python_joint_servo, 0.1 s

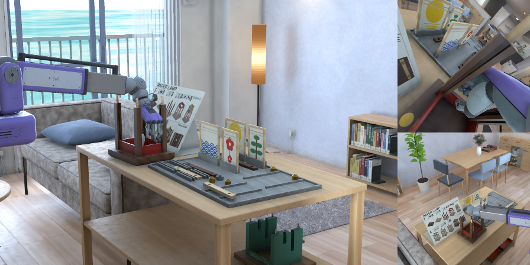R joints -20 80 193 -34 -89 105, 704 123 876, -1 3 -100, 14 -99 -3, 17, tips 15 31 122, 23 64 123, 6 63 123, -9 31 77, -18 32 68. Torso joints 696. Base. Camera -449 -1935 1399, 54 82 -21, 83 -55 -1
arm.servo_j([-0.344, 1.400, 0.193, -0.597, -1.547, 1.834])
arm.gripper.move(0.017)
arm.move_thumb(0.015, 0.031, 0.122)
arm.move_index(0.023, 0.064, 0.123)
arm.move_middle(0.006, 0.063, 0.123)
arm.move_ring(-0.009, 0.031, 0.077)
arm.move_little(-0.018, 0.032, 0.068)
torso.move(0.696)
base.move(0.000, 0.000, 0.000)

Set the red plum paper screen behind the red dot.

arm.servo_j([-0.345, 1.476, 0.186, -0.597, -1.611, 1.792])
arm.move_thumb(0.015, 0.032, 0.122)
arm.move_index(0.023, 0.063, 0.123)
arm.move_little(-0.018, 0.032, 0.070)
